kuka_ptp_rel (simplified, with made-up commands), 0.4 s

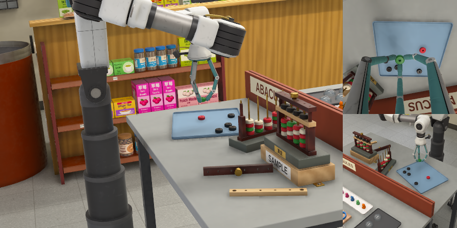R joints 69 14 -90 119 69 -96 55, 390 102 966, 0 0 -100, 66 75 0, 22, tips 0 -18 199, 15 9 199, -14 8 199. Torso joints 485. Base. Camera -75 -1769 1468, 18 95 -28, 98 -20 -8

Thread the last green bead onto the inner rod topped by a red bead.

PTP_REL {A1 3.90, A2 8.91, A3 4.15, A4 0.62, A5 5.43, A6 -0.38, A7 -8.53}
GRIP(7.1)
